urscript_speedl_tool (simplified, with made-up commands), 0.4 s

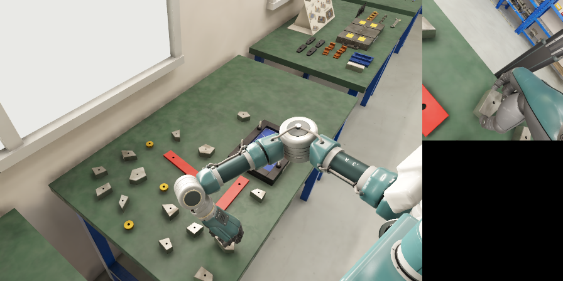R 61 818 441, -1 100 -1, 95 0 -30, 35, tips 15 13 124, 16 82 125, 6 44 65, -9 41 57, -21 41 52. Base. Camera 1696, 2 69 72, 100 -2 0

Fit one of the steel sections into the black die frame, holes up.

speedl(in_tool([0.076, -0.005, -0.162, 0.02, -0.02, 1.02]), a=5)
rq_move(200)
set_thumb([0.000, 0.000, 0.000])
set_index([0.000, 0.000, 0.000])
set_middle([0.000, 0.003, 0.000])
set_ring([-0.002, 0.002, -0.001])
set_little([0.000, 0.000, 0.000])
set_base([0.000, 0.000, 0.000])
